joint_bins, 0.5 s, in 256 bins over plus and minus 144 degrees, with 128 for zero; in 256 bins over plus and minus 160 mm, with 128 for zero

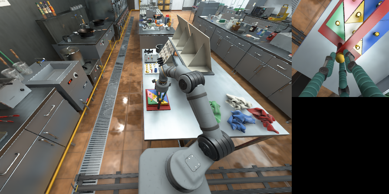R joints 60 -81 49 69 -21 73 96, 573 24 971, 0 -1 -100, 100 -10 1, 27. Torso joints 803. Base. Camera 18 166 1635, 66 -2 -75, -3 -100 0

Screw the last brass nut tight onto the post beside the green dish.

128 128 128 128 128 128 138 43 128 128 128 128
